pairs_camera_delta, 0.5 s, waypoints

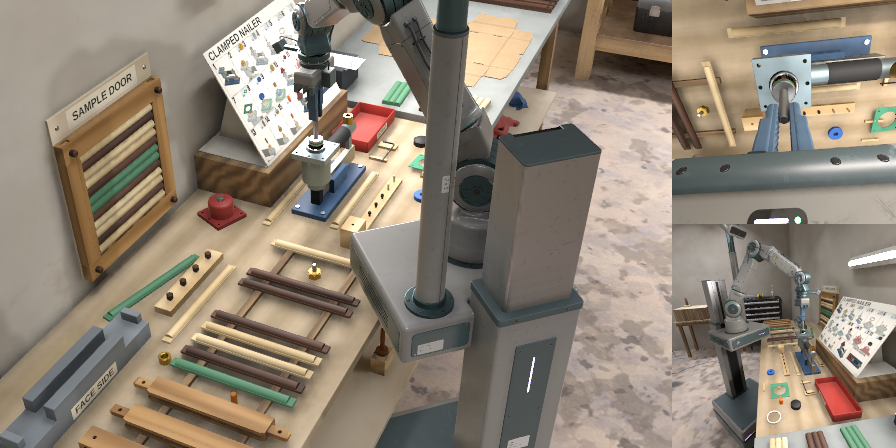R -46 -248 1891, 1 80 59, 42 -54 73, 11. Base. Camera 1179, -1 -81 -59

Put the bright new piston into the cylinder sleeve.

position x=+1 y=+4 z=+5 rotation rx=-0.1 ry=+0.0 rz=+0.0 grip=-11 | base forward=+0 left=+0 turn_left=+0.0
